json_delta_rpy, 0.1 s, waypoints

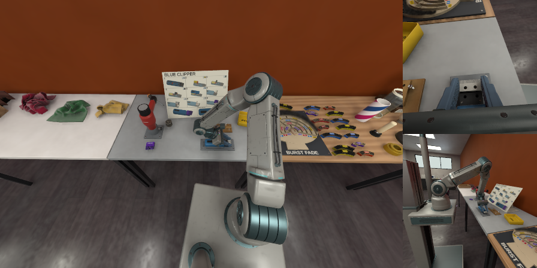R 463 67 41, 12 -78 -62, -99 -14 -1, 36. Base. Camera -4 162 729, 58 9 -81, 16 -99 0

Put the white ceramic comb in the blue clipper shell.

{"arm": {"position": {"x": -0.1, "y": 0.1, "z": -6.3}, "rotation": {"roll": 0.1, "pitch": 0.0, "yaw": -0.2}, "grip": 0.24}, "base": {"forward": 0.2, "left": 0.0, "turn_left": 0.0}}
